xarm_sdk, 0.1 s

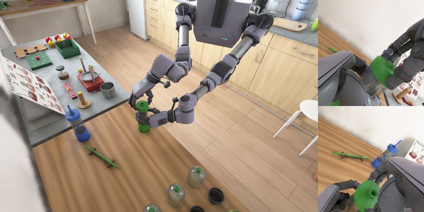R 681 -177 176, 2 0 -100, 70 -71 1, 51, tips 5 14 123, 23 79 125, 5 80 125, -12 43 56, -28 41 51. L 675 -188 121, -21 -96 -18, -98 21 0, 36, tips 14 -22 124, 23 -72 126, 5 -74 126, -12 -44 57, -28 -40 51. Base. Camera 1183 151 762, -64 -31 -70, -43 90 0
right.set_servo_cartesian([680.7, -176.8, 175.8, 179.3, -0.6, 44.8])
right.set_gripper_position(448)
right.move_thumb(5.0, 13.9, 123.2)
right.move_index(23.4, 78.6, 125.1)
right.move_middle(5.0, 80.4, 125.1)
right.move_ring(-11.8, 43.1, 56.1)
right.move_little(-27.8, 40.6, 50.7)
left.set_servo_cartesian([675.0, -188.2, 120.6, -178.7, -79.4, -103.4])
left.set_gripper_position(319)
left.move_thumb(14.1, -22.1, 123.7)
left.move_index(22.8, -72.3, 125.5)
left.move_middle(5.0, -73.8, 126.1)
left.move_ring(-11.9, -44.4, 57.3)
left.move_little(-27.8, -40.3, 51.2)
base.move(0.0, 0.0, 0.0)

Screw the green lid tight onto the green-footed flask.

right.set_servo_cartesian([679.3, -178.7, 172.3, 179.3, -0.5, 42.3])
right.set_gripper_position(319)
right.move_thumb(24.7, 57.7, 109.8)
right.move_index(22.4, 64.8, 123.1)
right.move_middle(5.0, 59.1, 119.1)
right.move_ring(-11.7, 43.2, 56.1)
right.move_little(-27.7, 40.7, 50.7)
left.set_servo_cartesian([674.9, -186.8, 119.8, -179.2, -79.7, -102.2])
left.set_gripper_position(184)
left.move_thumb(19.9, -65.3, 105.7)
left.move_index(21.8, -50.8, 119.0)
left.move_middle(5.0, -50.0, 115.9)
left.move_ring(-11.7, -43.2, 56.1)
left.move_little(-27.6, -40.4, 51.1)
base.move(0.1, 0.1, 0.0)
